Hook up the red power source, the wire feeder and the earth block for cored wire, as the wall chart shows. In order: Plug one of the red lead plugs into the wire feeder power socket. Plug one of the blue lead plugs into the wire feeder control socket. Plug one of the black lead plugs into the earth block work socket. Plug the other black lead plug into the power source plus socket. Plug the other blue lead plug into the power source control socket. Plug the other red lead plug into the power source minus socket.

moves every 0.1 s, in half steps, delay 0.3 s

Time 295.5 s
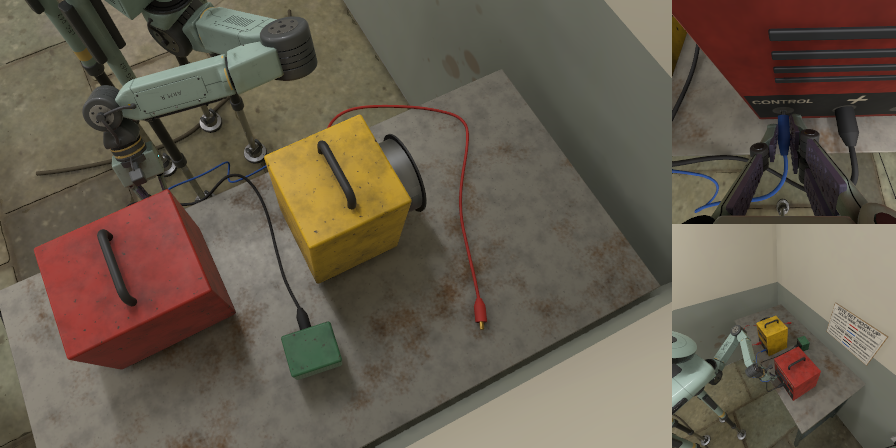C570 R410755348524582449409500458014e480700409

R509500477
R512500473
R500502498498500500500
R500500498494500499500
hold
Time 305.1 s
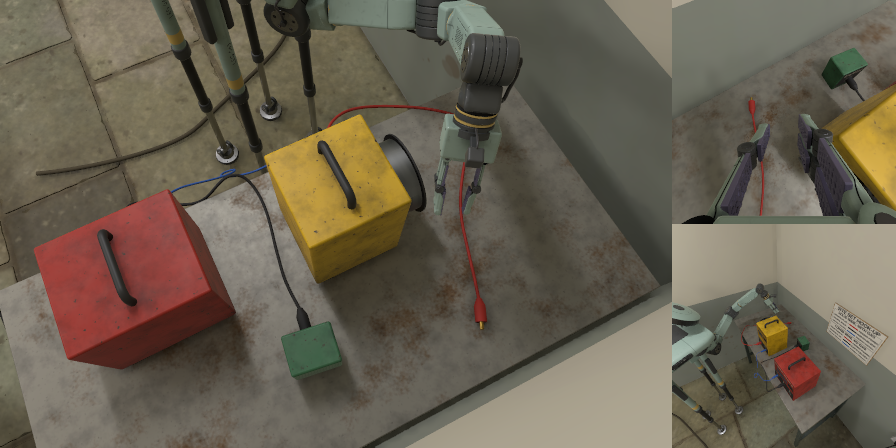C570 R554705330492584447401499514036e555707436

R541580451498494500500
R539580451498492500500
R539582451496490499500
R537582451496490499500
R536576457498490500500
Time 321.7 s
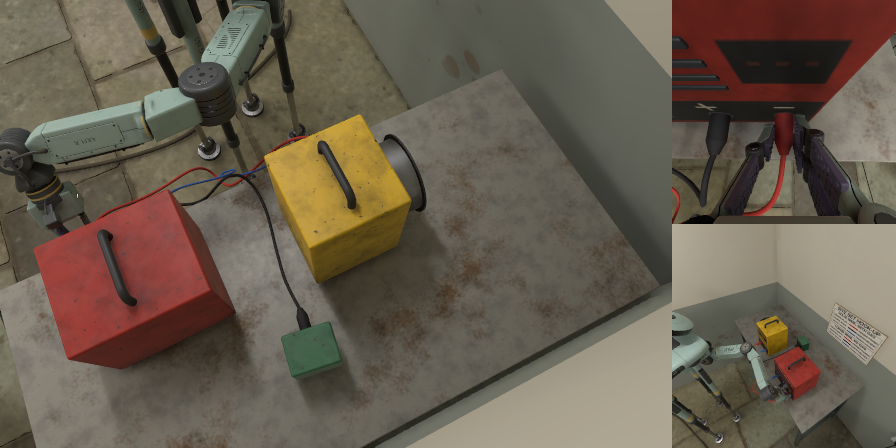C570 R373755327526583450411501455022e441709390

hold
hold
hold
hold
R495490505
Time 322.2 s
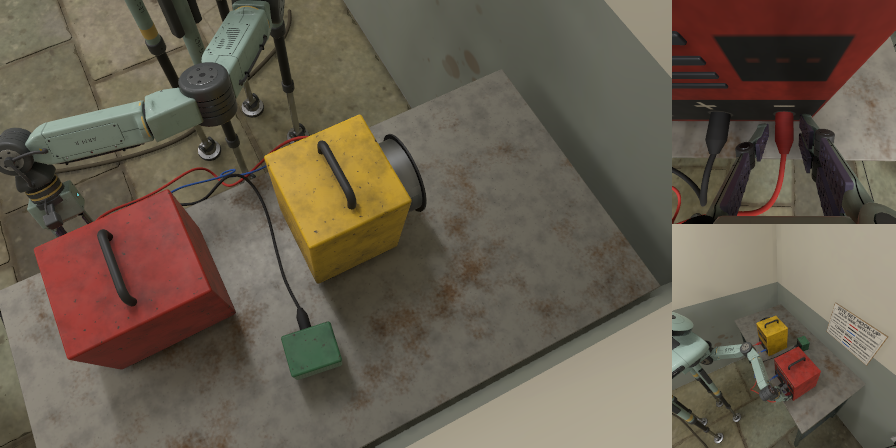C570 R373756328526583451411501455039e441709390

R492474515
R486454526
R483438536498498500500
R480428544498496500500
R478426545498496500500
R474436545500500500500
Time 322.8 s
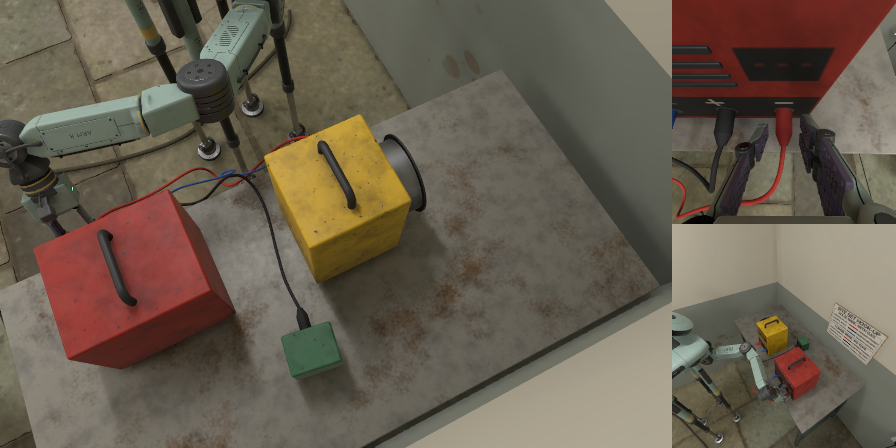C570 R371750331525583451411501455039e440706391

R472456541500506500500
R477472535
R488484527498500498500
R498494516
hold
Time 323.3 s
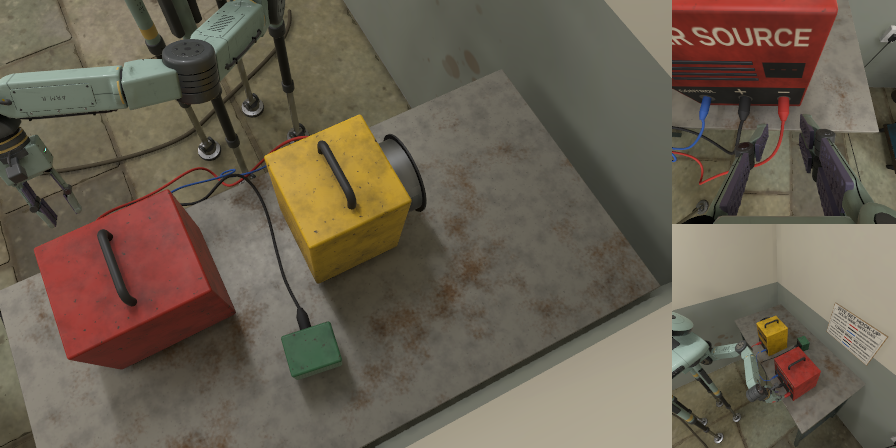C570 R364734342525583450411500455039e435698396

R500500502
hold
hold
hold
hold
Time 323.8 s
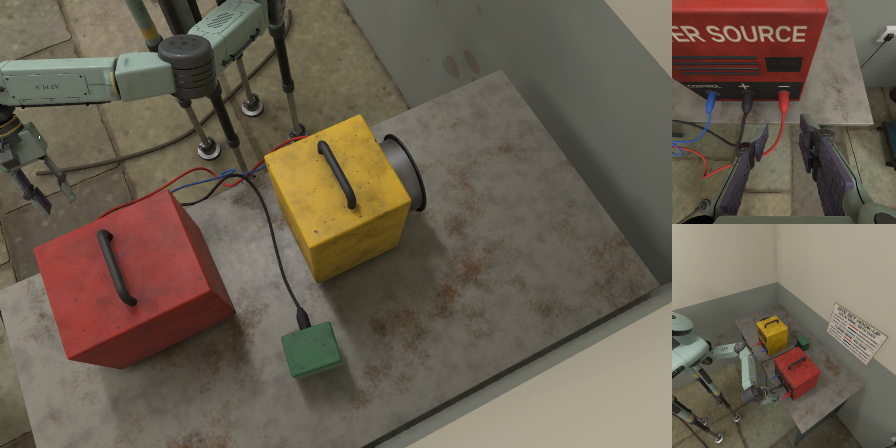C570 R363732346526582449411500455039e434696397

R498500500
R498500502
hold
hold
hold
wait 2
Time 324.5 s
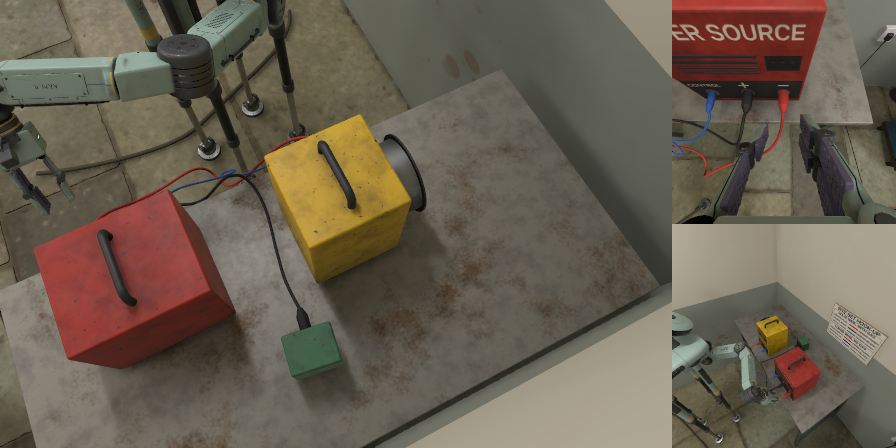C570 R363732346526582449411501455039e434696397

hold
hold
hold
hold
hold
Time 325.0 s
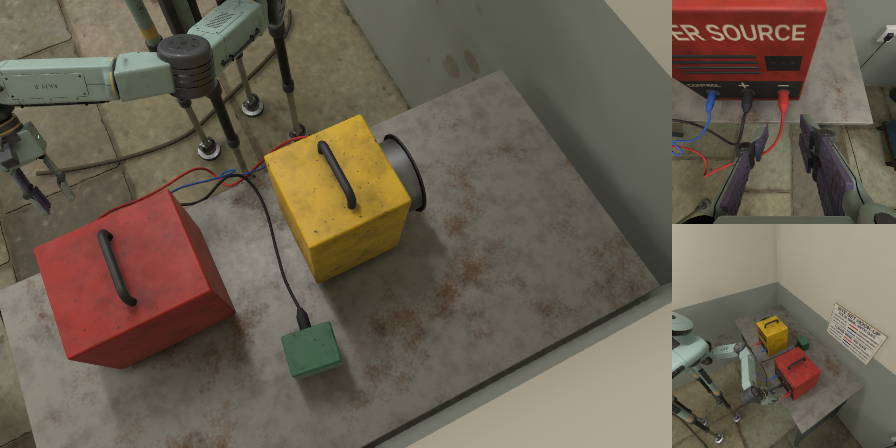C570 R363731346526582449411500455039e434696397

hold
hold
hold
hold
hold
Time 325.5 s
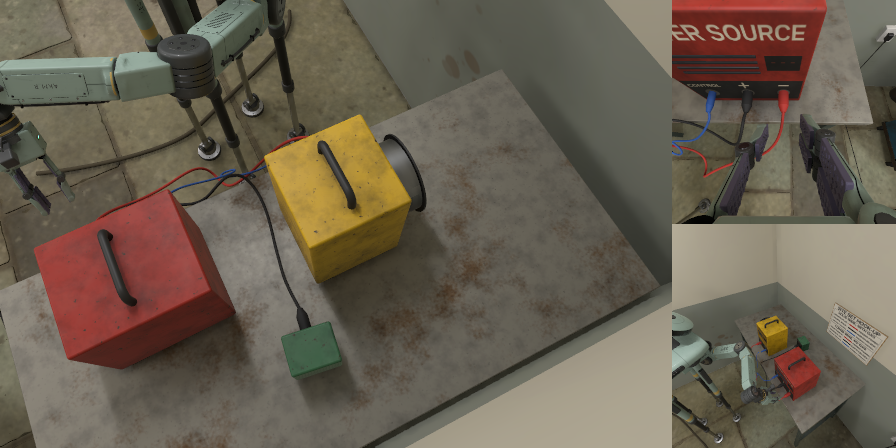C570 R363731346526582449411500455039e434696397

done
